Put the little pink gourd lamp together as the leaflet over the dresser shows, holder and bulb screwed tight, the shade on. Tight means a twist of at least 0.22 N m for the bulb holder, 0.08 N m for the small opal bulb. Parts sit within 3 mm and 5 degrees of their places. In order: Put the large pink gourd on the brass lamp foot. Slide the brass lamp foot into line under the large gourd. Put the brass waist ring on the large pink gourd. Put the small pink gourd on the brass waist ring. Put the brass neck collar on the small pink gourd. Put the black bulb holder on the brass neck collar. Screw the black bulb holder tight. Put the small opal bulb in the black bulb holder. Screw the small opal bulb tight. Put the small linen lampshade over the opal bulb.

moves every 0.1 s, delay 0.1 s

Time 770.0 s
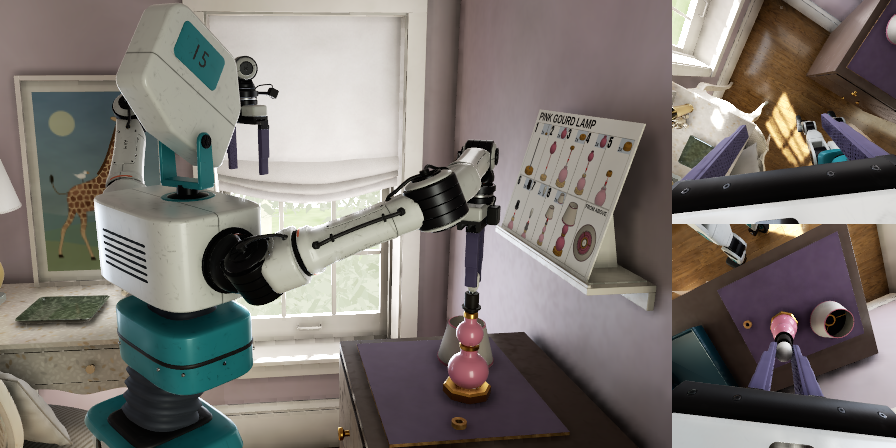C514 R567605551500600500552500585026e534546483 L435561655500600500570500429128e370520628

R500500500500554500500e496493501
R500500500500554500500
R500500500500554500500
R500500500500542500500
R500500500500520500500
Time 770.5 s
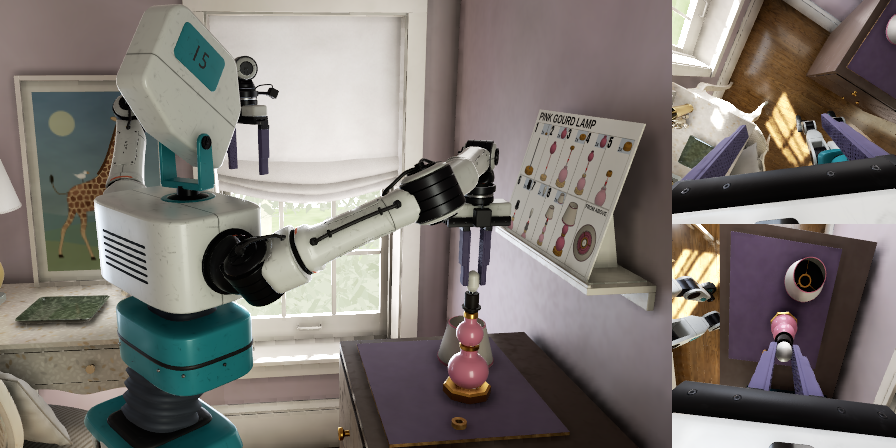C514 R567605551500600500600500502026e533543484 L435561655500600500570500428128e370521628

hold
hold
R500500500500500500511
hold
hold
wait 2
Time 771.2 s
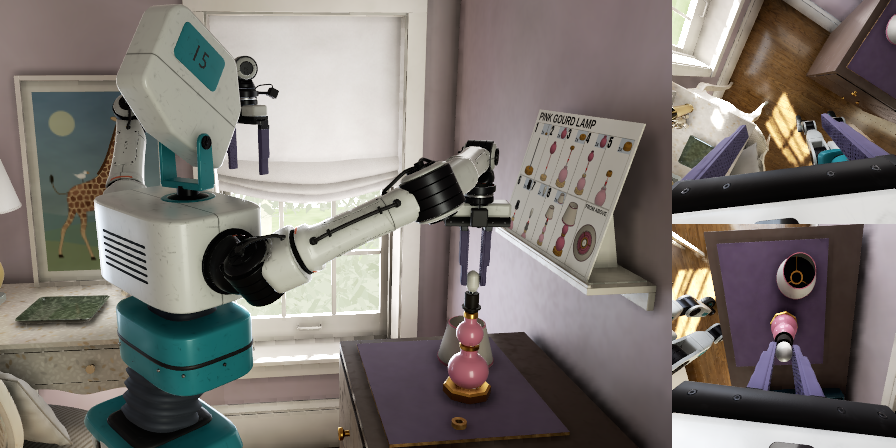C514 R567605551500600500600500492027e533542484 L435561655500600500570500429128e370521628

hold
R500500500500496500500
R500500500500477500500
R500500500500457500500
R501500499500448500500e502503499
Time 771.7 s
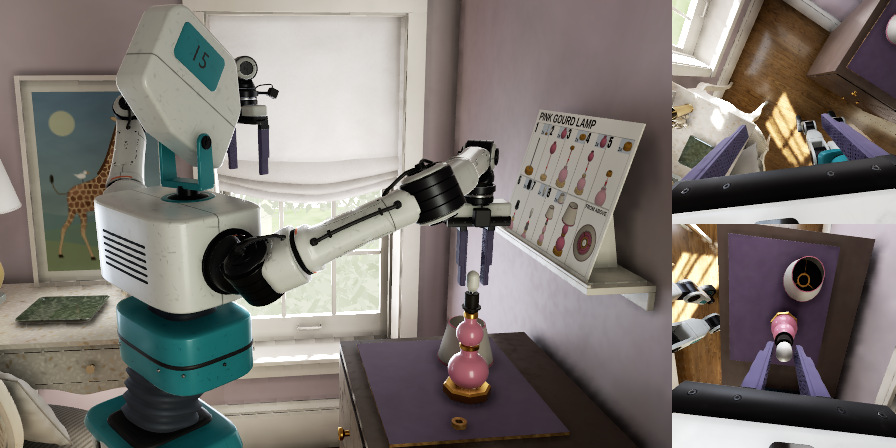C514 R567605551500600500599500516037e533543484 L435561655500600500570500429128e370521628

R500500499500446500500
R500500500500446500500
R500500500500446500500
R500500500500446500500
R500501500500446500500
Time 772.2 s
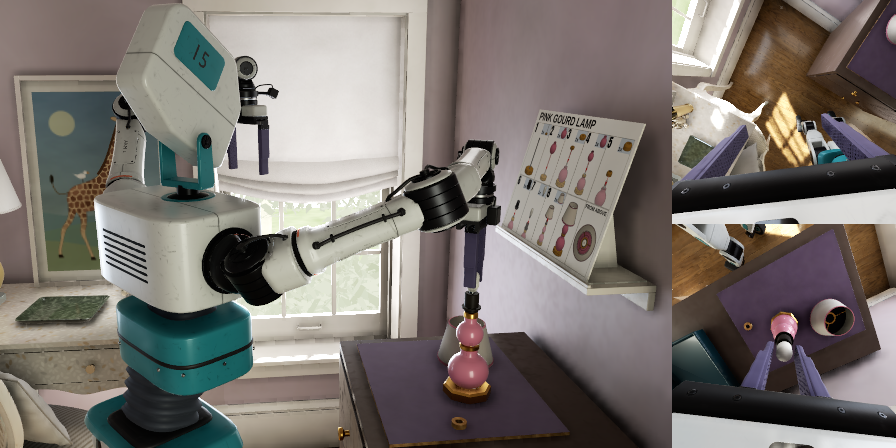C514 R567605550500600500538500592037e534546483 L435561655500600500570500429128e370521628

R500500501500447500500e501503501
R500500500500447500500
R500500500500446500500
R500500500500446500500
R500500500500446500500e500501499
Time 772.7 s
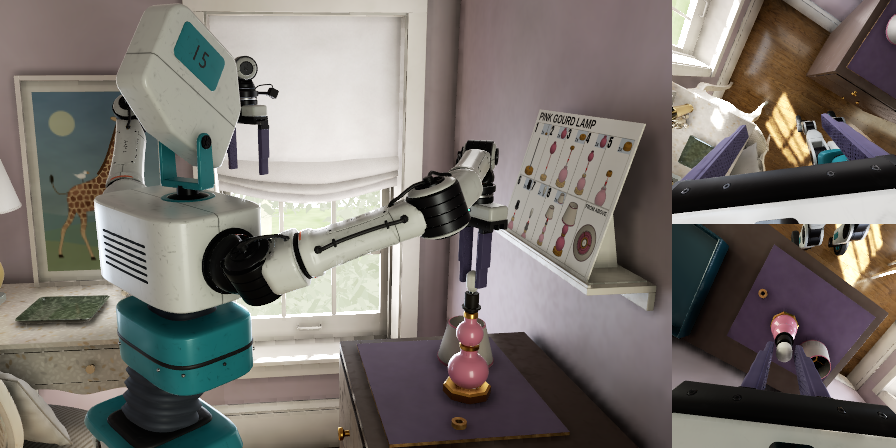C514 R567605551500600500441500581037e535548483 L435561655500600500570500429128e370521628

R500500500500446500500
R500499500500446500500
R500500500500446500500
R500500500500446501500
R500501500500446501500
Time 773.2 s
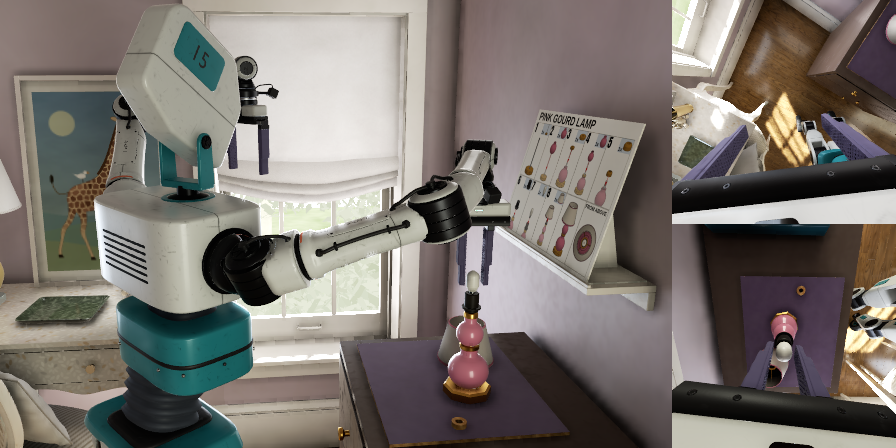C514 R567605551500600500400500492037e536550483 L435561655500600500570500429128e370521628

R500500500500446500500e500501499
R500500500500446500500
R500500500500446500500
R500500500500446500500
R500500500500446500500
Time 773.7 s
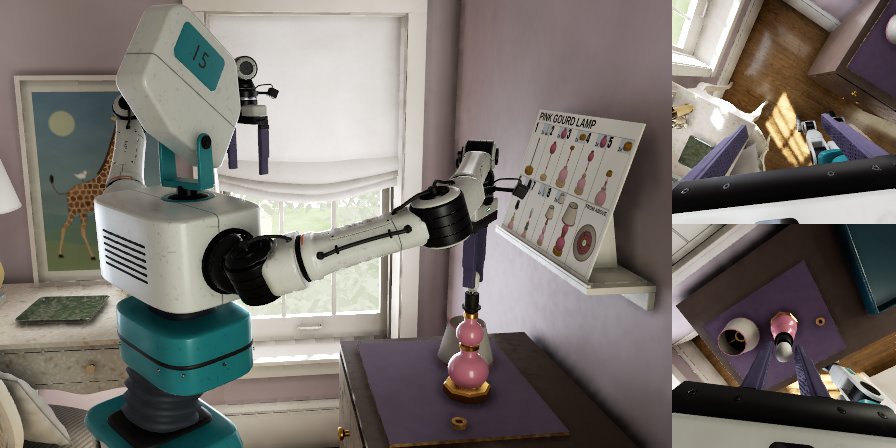C514 R567605551500600500455500411037e537552483 L435561655500600500570500429128e370521628

R500500500500447500500e501502501
R500500500500447500500
R500500500500446500500
R500500500500446500500e500501500
R500500500499450500500
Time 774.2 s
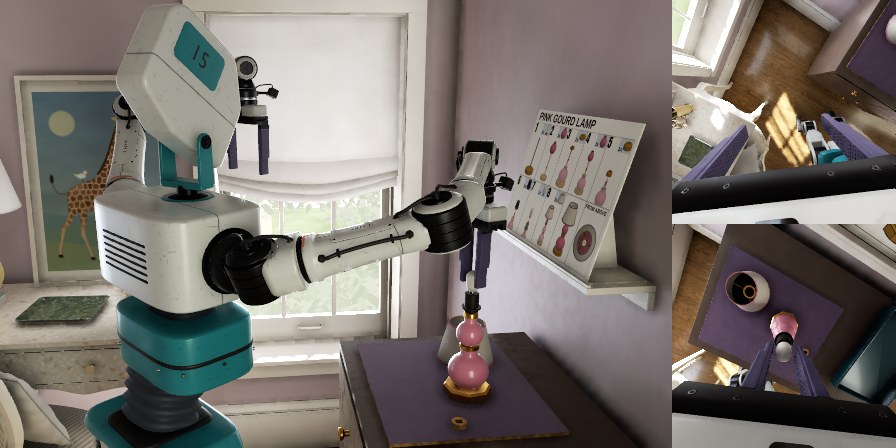C514 R567605551500600501552501415037e537554483 L435561655500600500570500429128e370521628

R500500500499469500500
R500500500500489500500
hold
R500500500500500500485
hold
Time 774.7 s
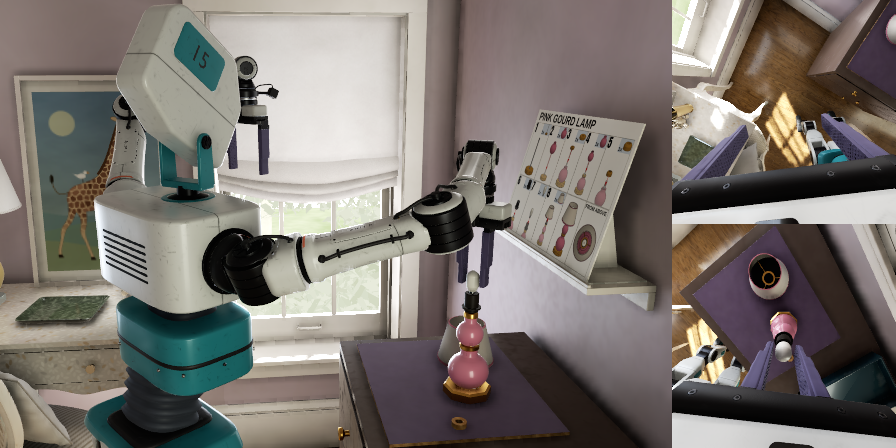C514 R567605550500600500580500440037e537555484 L435561654500600500570500429128e370521628

hold
hold
R500501500500504500500
R500501500500523500494
R500501500500543500500
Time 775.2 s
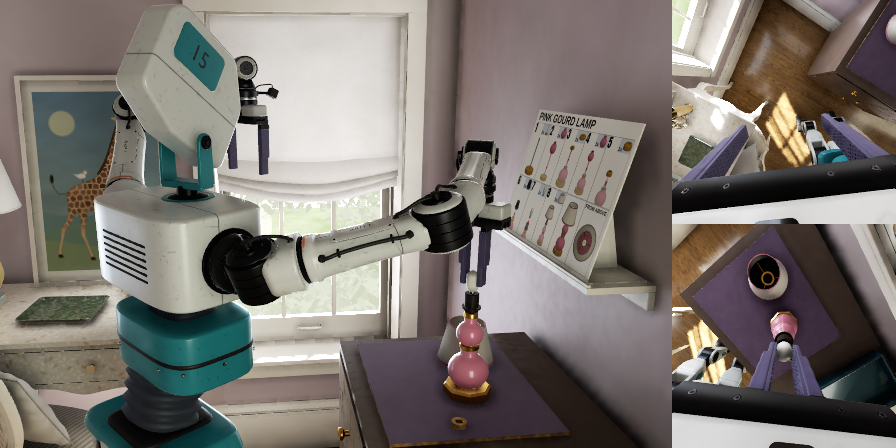C514 R567605551500600500576500435026e537554484 L435561655500600500570500429128e370521628

R501501500500552500500
R501501499500553500500e499496499
R501501499500554499500
R500501500500554499500
R501501500500554500500
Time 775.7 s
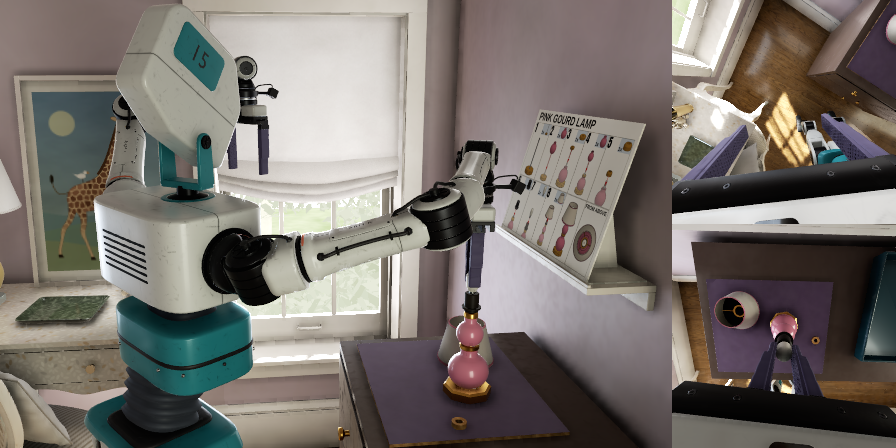C514 R567605551500600500489500401026e537553483 L435561655500600500570500429128e370521628

R501501499500554500500e499496500
R500501499500554500500
R500501499500554500500
R501501499500554500500e498494499
R501501499500554500500
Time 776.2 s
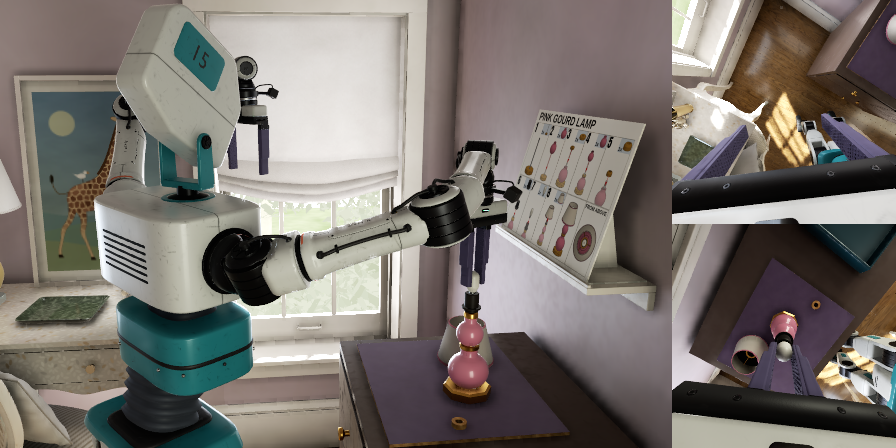C514 R567605551500600500414500449026e537552483 L435561655500600500570500429128e370521628

R500501499500554500500
R500501499500554500500
R500501499500554500500
R500501499499554500500
R500501499499554500500e498494501
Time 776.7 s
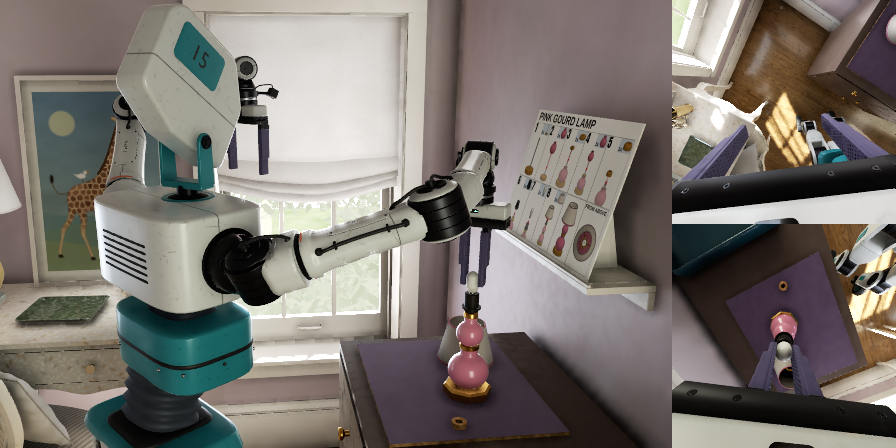C514 R567605551500600500417500555026e536550483 L435561655500600500570500429128e370521628

R500501499500554500500
R500501499500554500500
R500501499500554500500
R500501500499554500500e497494501
R500501500499554500500
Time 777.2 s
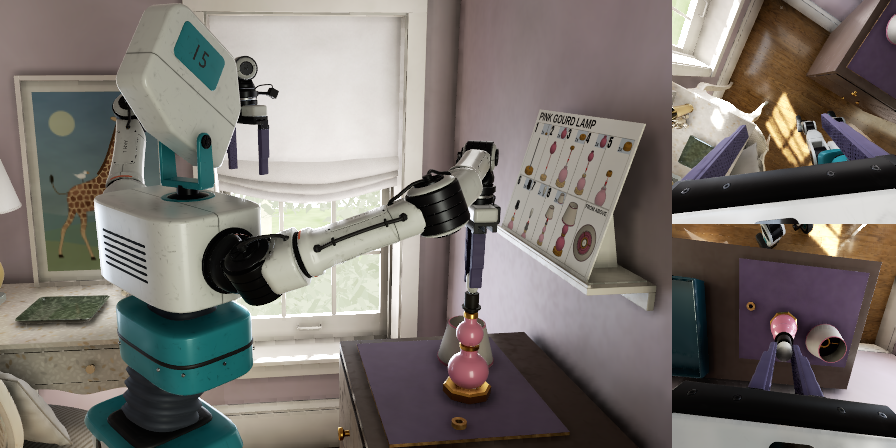C514 R567605551500600500504500600026e535548483 L435561655500600500570500429128e370521628

R500501499500554500500
R500501499500554500500
R500501500500554500500e497493502
R500501500500554500500
R500501500500554500500
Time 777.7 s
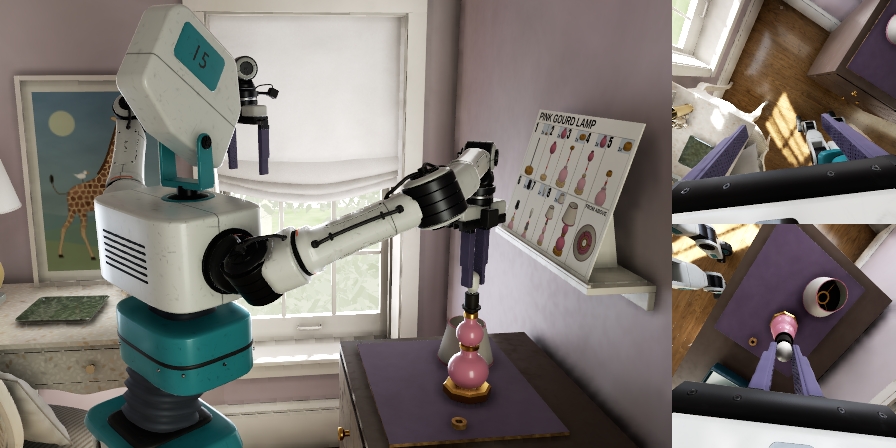C514 R567605551500600500582500558026e534545483 L435561655500600500570500429128e370521628

R500501500500550500500
R500501500500531500500
R500501500500511500500
hold
hold
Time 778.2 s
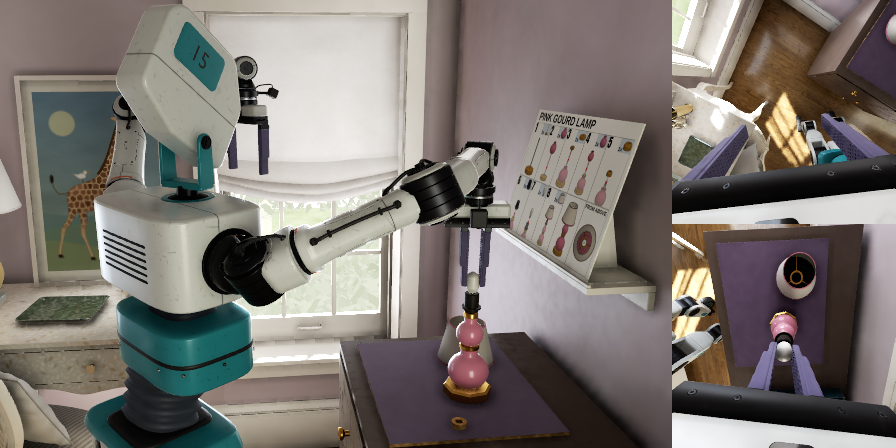C514 R567605551500600500600500492026e533543483 L435561655500600500570500429128e370521628

R500501500500500500511
hold
hold
hold
R501499500500495500500
R500499500500477500500
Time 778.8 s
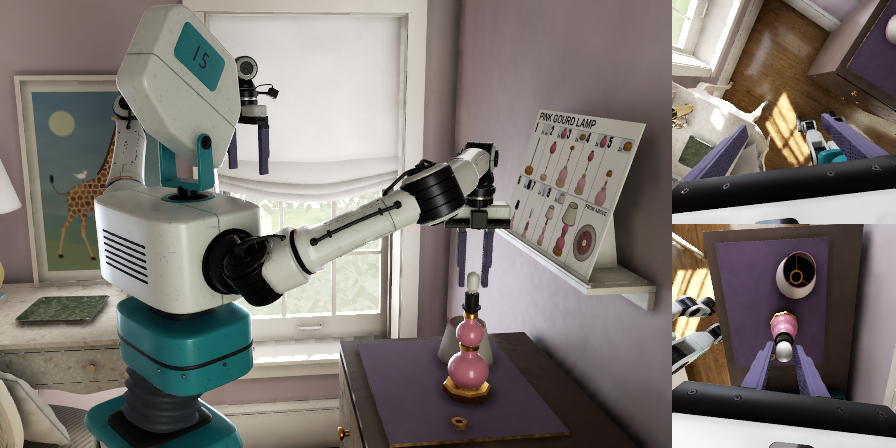C514 R567606550500600500600500493037e533543483 L435561655500600500570500428128e370521628

R500500500500457500500
R500500500500448500500e502503500
R501500500500446500500
R500500500500446500500
R500500500500446500500
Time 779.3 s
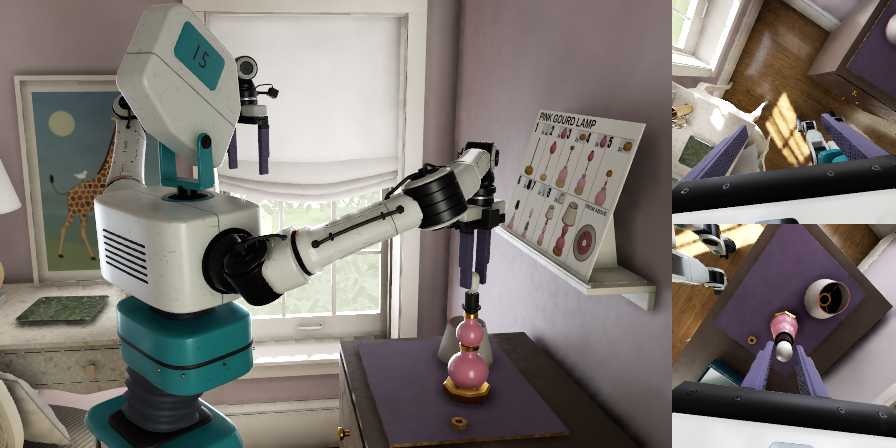C514 R567605550500600500572500570037e534545483 L435561655500600500570500429128e370521628

R500500500500446500500
R500500500500446500500e501502500
R500500500500446500500
R500500501500446500500
R500501500500446500500
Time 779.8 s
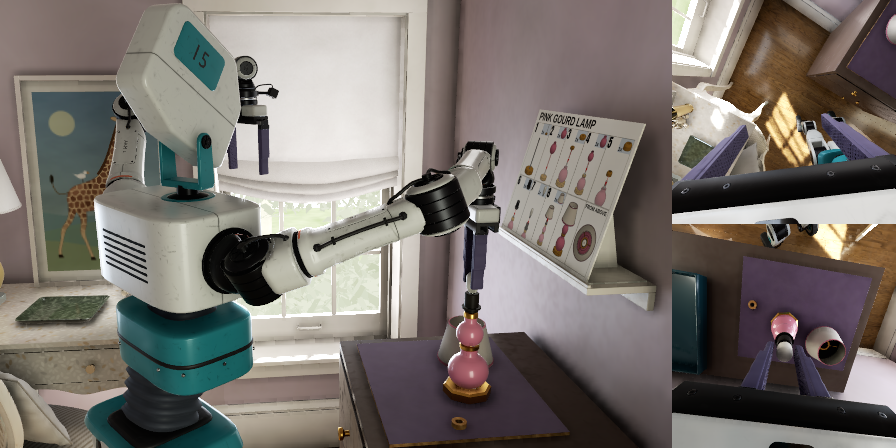C514 R567605550500600500478500598037e535547483 L435561655500600500570500429128e370521628

R500500500500446500500
R500500500500446500500e501503500
R500500500500446500500
R500500500500446500500
R500500500500446501500
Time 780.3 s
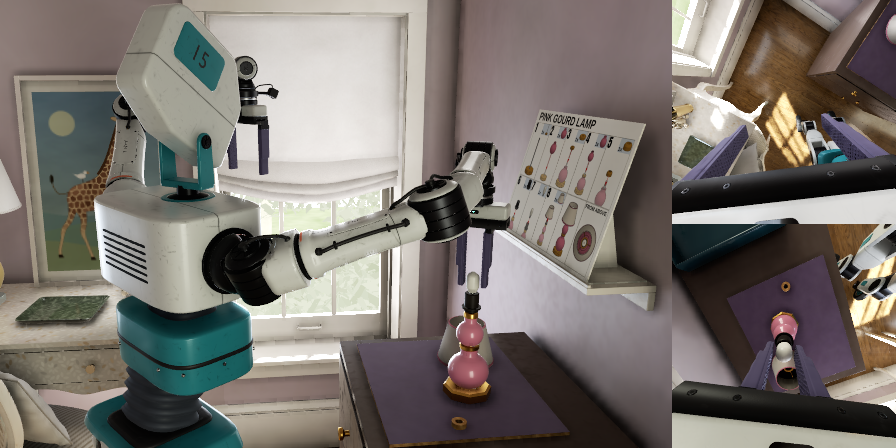C514 R567605551500600500405500532037e536550483 L435561655500600500570500429128e370521628

R500500500500447501500e500501500
R500500500500447500500
R500500500500446500500
R500500500500446500500
R500500500500446500500
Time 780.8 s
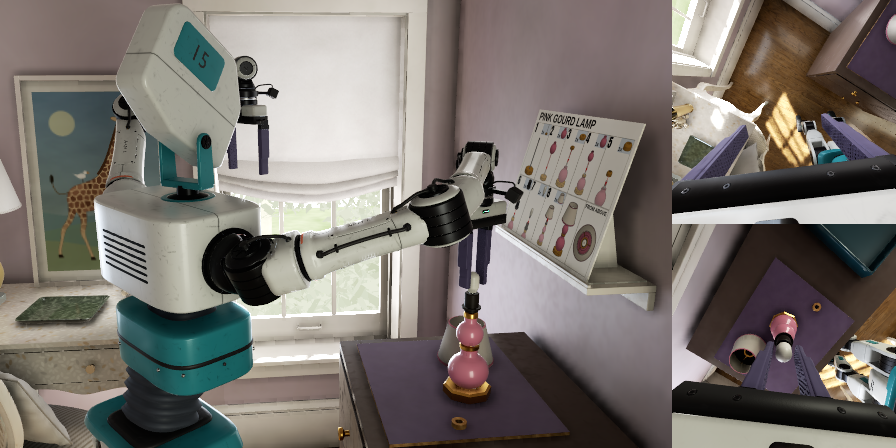C514 R567605551500600500423500436037e536552483 L435561655500600500570500429128e370521628

R500500500500446500500
R500500500500446500500e500501500
R500500500500446500500
R500500500500446500500
R500501500500446500500
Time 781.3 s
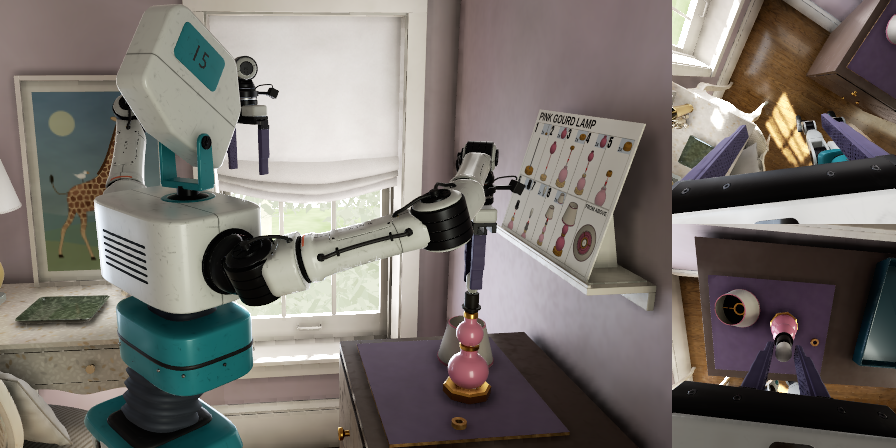C514 R567605551500600500514500401037e537553483 L435561655500600500570500429128e370521628

R500500500500446500500
R500500500499450500500e500499502
R500500500499469500500
R500499500500489500500
hold
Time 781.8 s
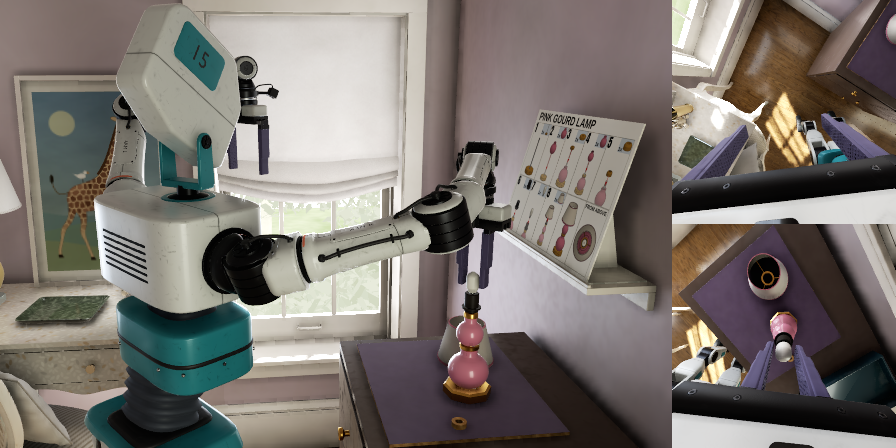C514 R567605551500600500579500439037e537554484 L435561655500600500570500428128e370521628

R500501500500500500485
hold
R500500500
hold
R500500500500504500500
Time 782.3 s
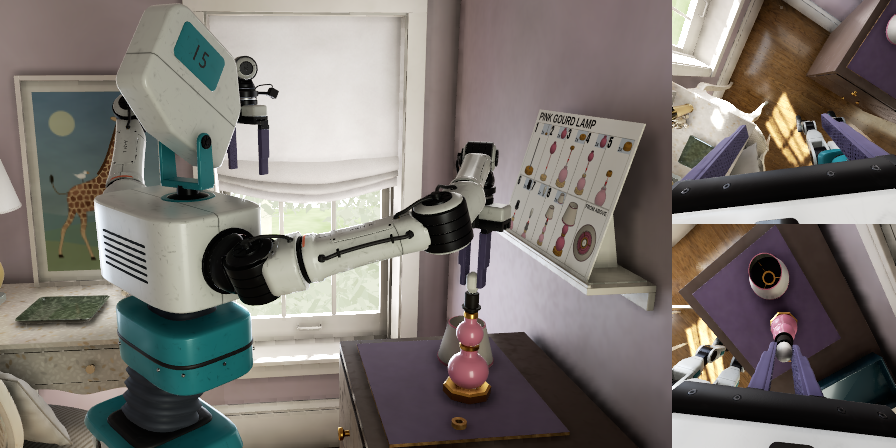C514 R567606551500600500581500441026e537555484 L435561655500600500570500429128e370521628

R500500500500522500500
R500500500500541500494
R500500500500549500500
R500500499500550500500
R500500499500550500500e498494498
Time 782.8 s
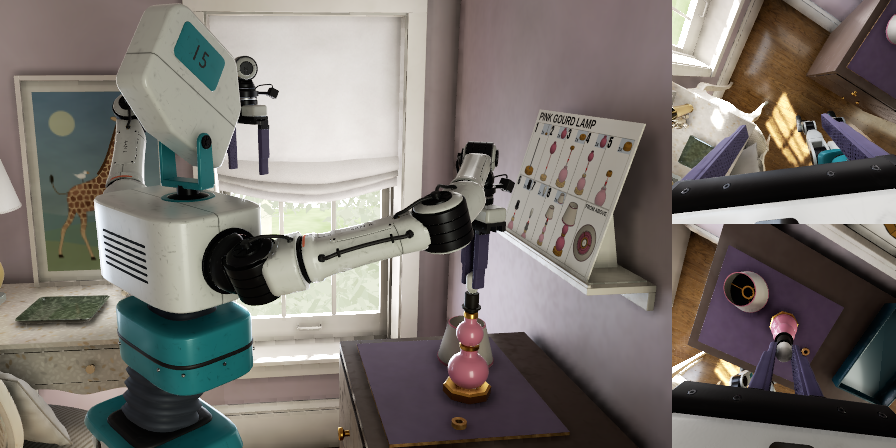C514 R567606551500600500532500405026e537554484 L435561655500600500570500429128e370521628

R500500500500551500500
R500500500500551500500
R500500500500551500500
R500500499500551500500
R500500499500550500500
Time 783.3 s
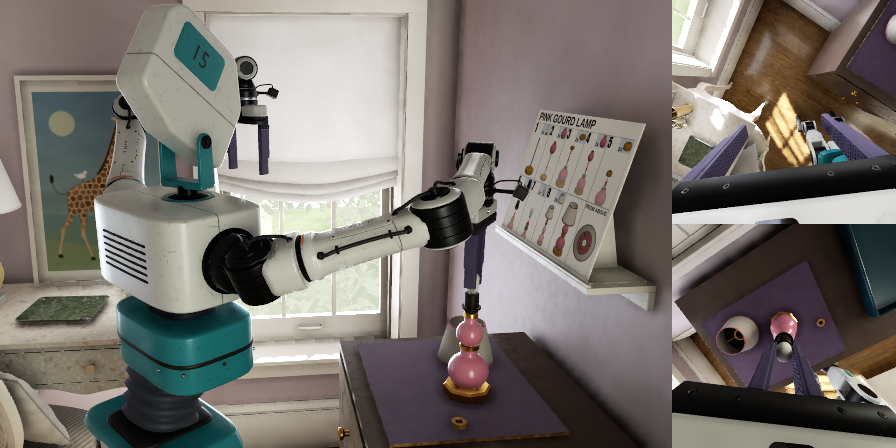C514 R567606551500600500449500414026e537553483 L435561655500600500570500429128e370521628

R500500499500550500500
R500500500499551500500e497494499
R500501500499551500500
R500501499500551500500
R500502499500551500500
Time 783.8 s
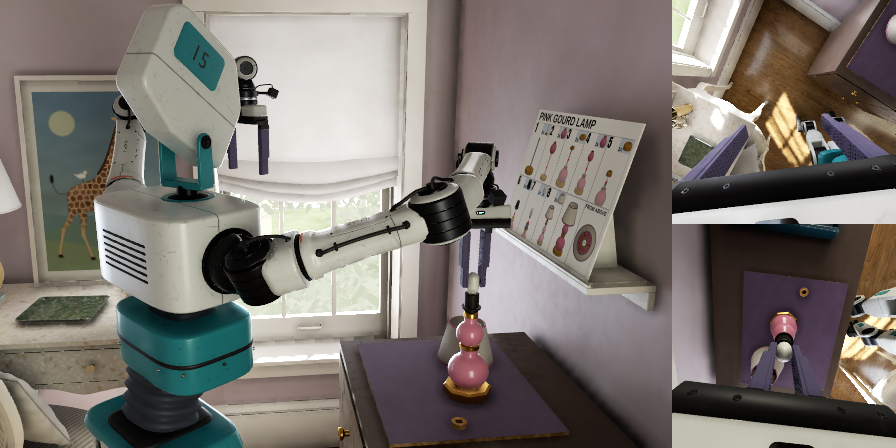C514 R567606551500600500400500492026e536551483 L435561655500600500570500429128e370521628

R500502499499551500500
R500502500499550500500e498495501
R500503499500550500500
R500503499500551500500
R500503499499551500500
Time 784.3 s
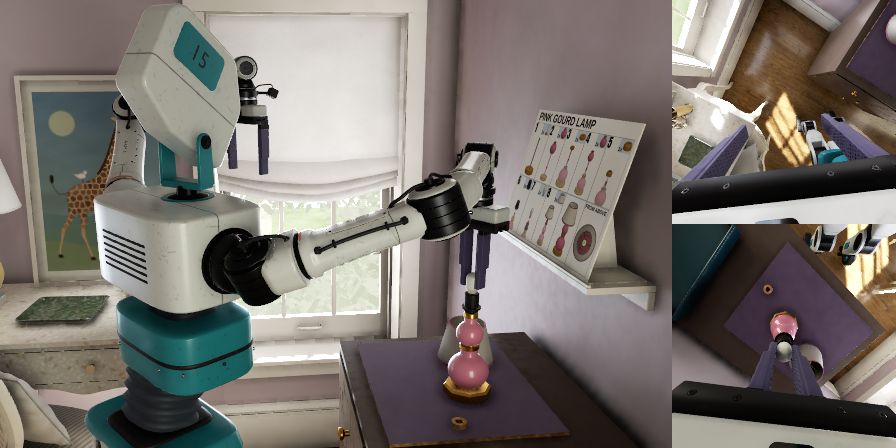C514 R567606551500600501444500583026e536549483 L435561655500600500570500429128e370521628

R500503500499551500500
R500503499500548500500e498494501
R501502499500530500500
R501502499500511500500
hold
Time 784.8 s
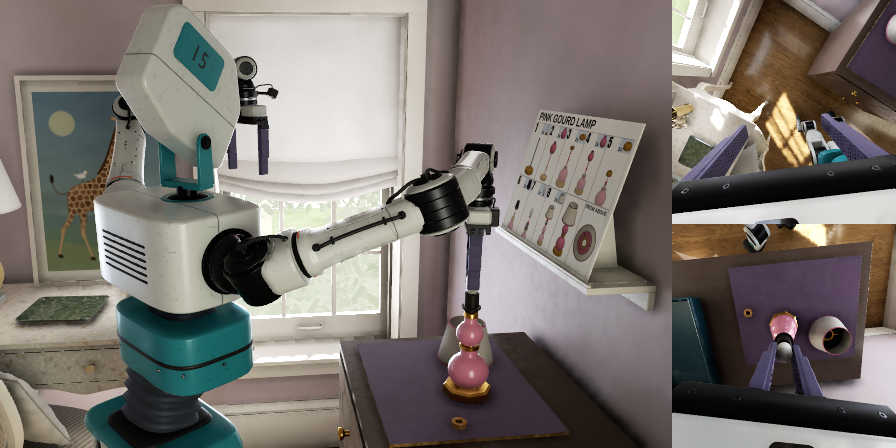C514 R566606551500600501512499599026e535547483 L435561655500600500570500429128e370521628

hold
R501502500499501500521
hold
hold
hold
hold
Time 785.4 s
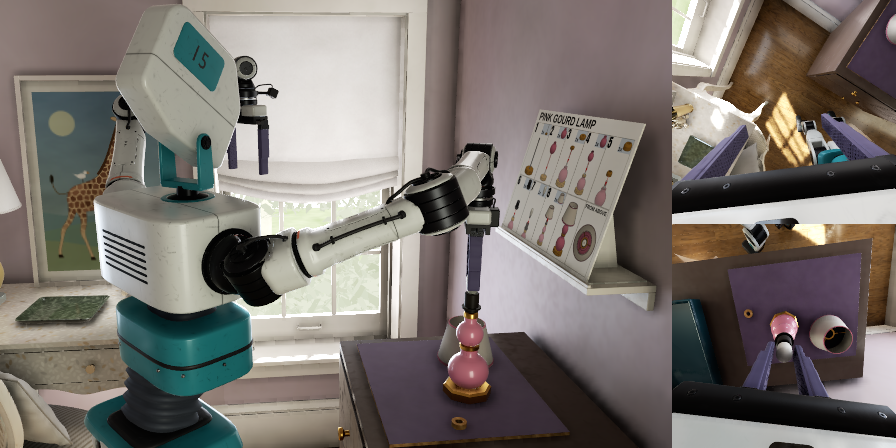C514 R567606551500600500515500599034e535547483 L435561655500600500570500429128e370521628

hold
hold
hold
R500490500
R499479500
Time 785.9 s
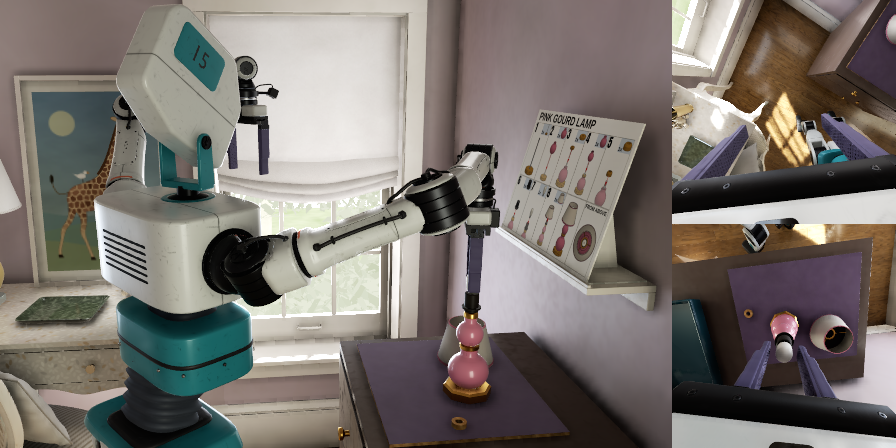C514 R567606550500600499515500599047e535547483 L435561655500600500570500429128e370521628

R499472502
R501471505
R503473516500500499500
R504479529500500499540
R505491540500500498540
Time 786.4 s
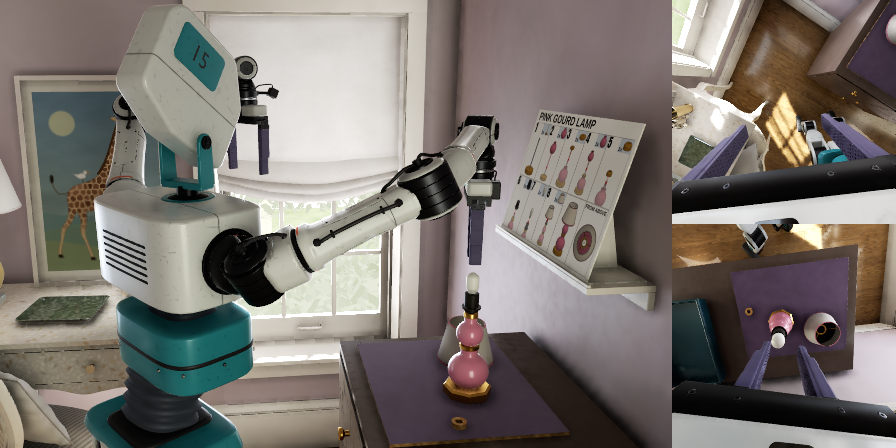C514 R567593554501600500515500599047e533542489 L435561654500600500570500429128e370521628

R506502547500500497540
R507515547499500497540
R507526544499500497540
R506535538500500496540
R506541531501500496538
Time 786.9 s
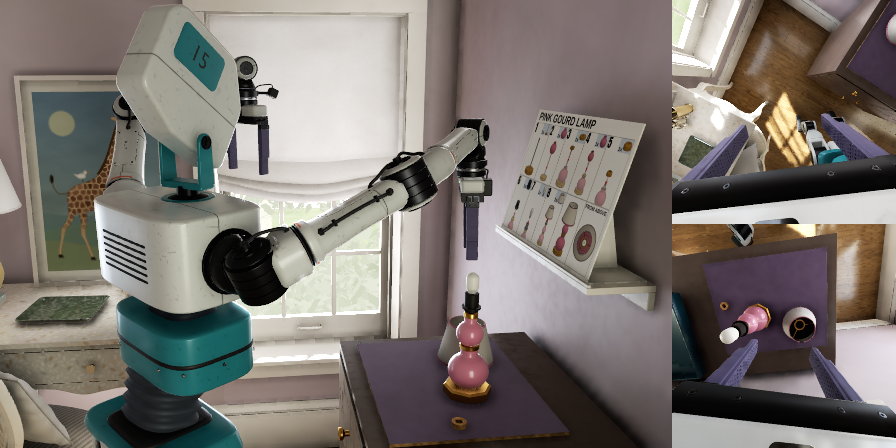C514 R571598579505600498515501599102e528545517 L435561655500600500570500429128e370521628

R505545524501500496500
R504548519500500496500
R504550515500500496500
R503550511500500497500
R502544506500500498500
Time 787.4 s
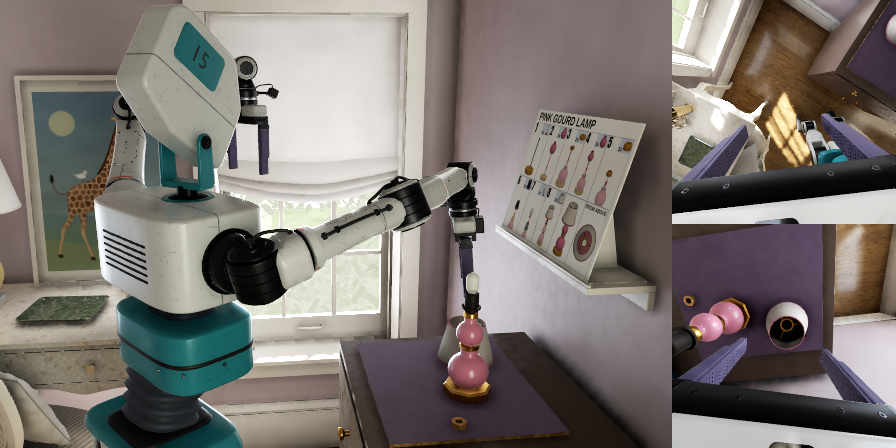C514 R573624590511599498515500599128e527557527 L435561655500600500570500429128e370521628

R501537503500500498500
R501528501
R501520501
R501511501
hold
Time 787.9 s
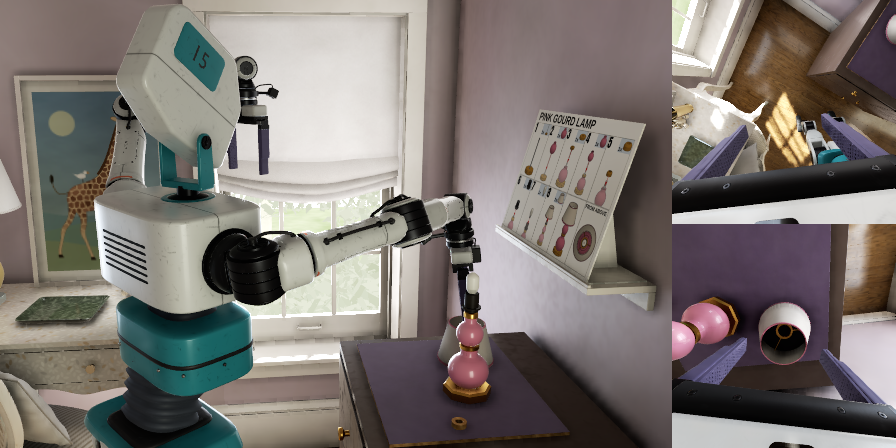C514 R574640592513599498515500599128e528566528 L435561655500600500570500429128e370521628

hold
hold
hold
R500507498
R500514497
R501522498
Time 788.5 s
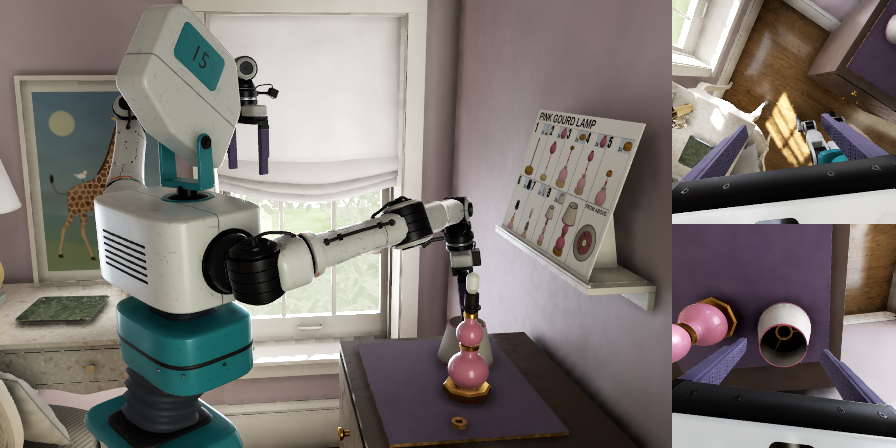C514 R574643591513599498515500599128e528566528 L435561655500600500570500429128e370521628

R501527500
R500525500
R500517500
R500509500
hold
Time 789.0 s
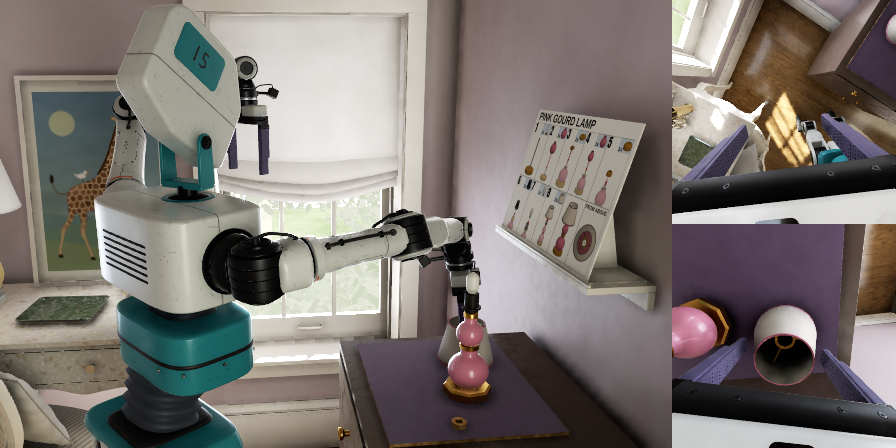C514 R574654591513599498515500599128e529573528 L435561655500600500570500429128e370521628

hold
hold
R500500500500500499474
hold
hold
hold
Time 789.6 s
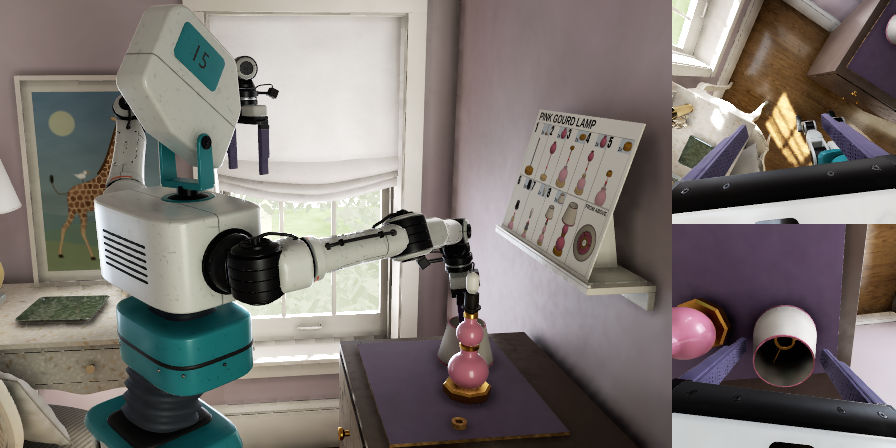C514 R574654591514599498515500599128e529573528 L435561655500600500570500429128e370521628

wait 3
R500499500500500500494
hold
hold
R500500500
R500494500e499492500
R500484500e500489499
R500472500e500484497
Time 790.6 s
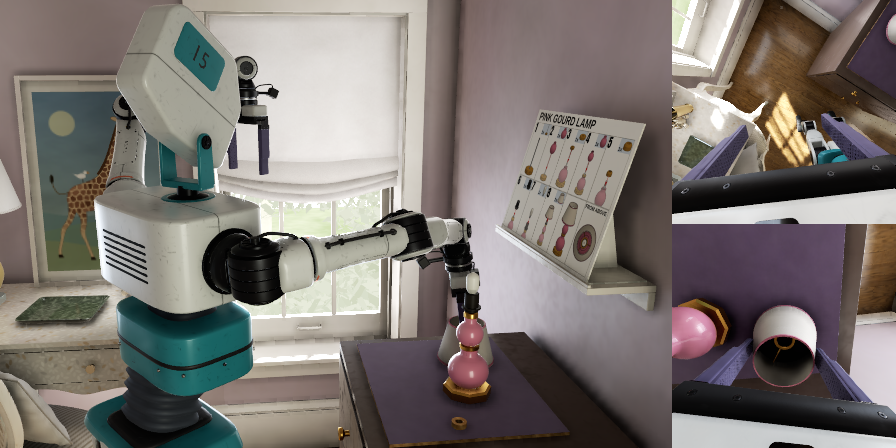C514 R574654591514599498515500599106e529571528 L435561655500600500570500428128e370521628

R499464499
R500456498
R499452497
R499450496
R499450495
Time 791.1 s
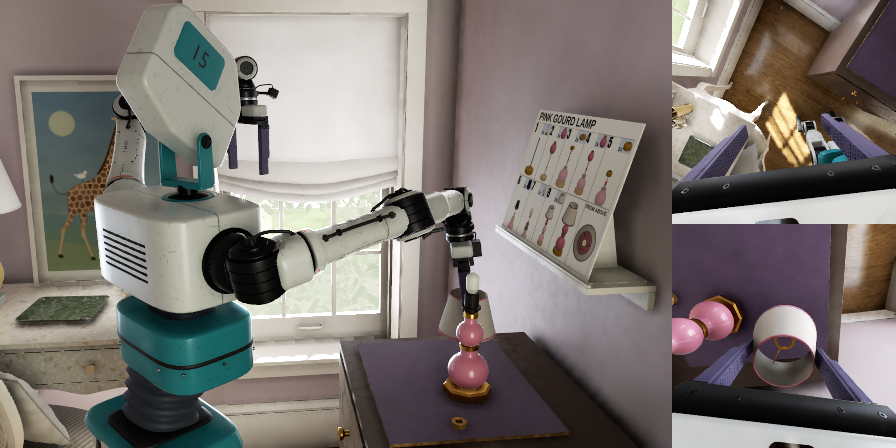C514 R574636591514599498515500599106e529561526 L435561655500600500570500429128e370521628

R499450493
R498450492
R499451489
R498452487
R497453484
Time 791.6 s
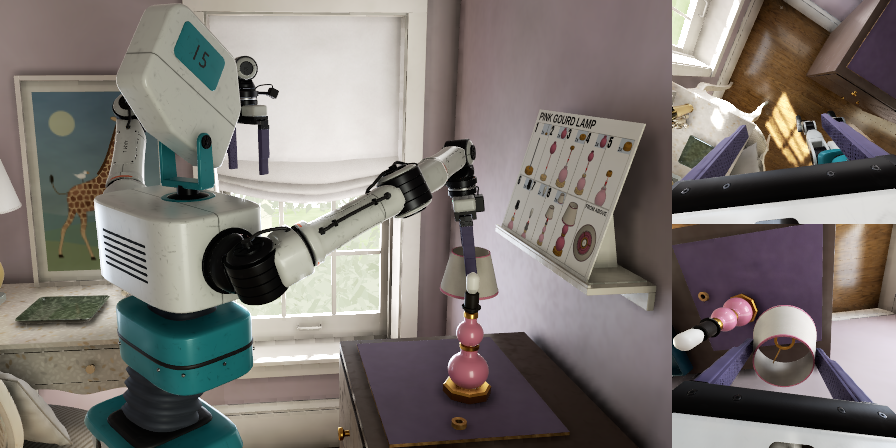C514 R573605586514599498515500599106e526548523 L435561655500600500570500429128e370521628

R497454480
R496458474
R495462468
R494471462
R493483458
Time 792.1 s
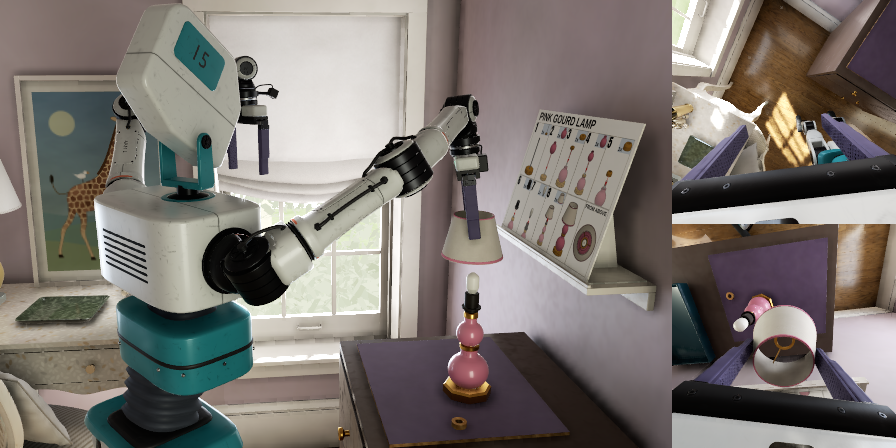C514 R571581574515599498515500599106e525537513 L435561655500600500570500429128e370521628

R493495458e507493453
R494505463e506499457
R495511471e506504466
R497512481
R498509490
